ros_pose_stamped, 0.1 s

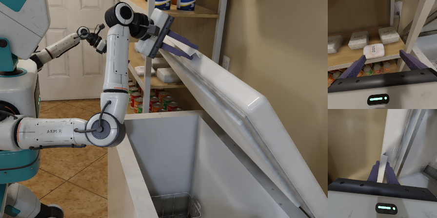R 613 -176 1236, 89 19 -41, -42 0 -91, 23. L 560 624 990, 86 -10 -50, -9 -100 4, 128. Camera 236 -1118 1479, 28 87 -40, 96 -28 7
right_pose: {position: {x: 0.6127, y: -0.1762, z: 1.2359}, orientation: {x: -0.629, y: 0.557, z: -0.323, w: 0.435}}
right_gripper: {position: 0.0233}
left_pose: {position: {x: 0.5601, y: 0.6245, z: 0.9899}, orientation: {x: 0.866, y: -0.028, z: 0.497, w: 0.041}}
left_gripper: {position: 0.1280}

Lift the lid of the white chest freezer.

right_pose: {position: {x: 0.6559, y: -0.1839, z: 1.2594}, orientation: {x: -0.616, y: 0.593, z: -0.346, w: 0.388}}
right_gripper: {position: 0.0000}
left_pose: {position: {x: 0.5804, y: 0.6507, z: 0.9816}, orientation: {x: 0.865, y: -0.011, z: 0.501, w: 0.013}}
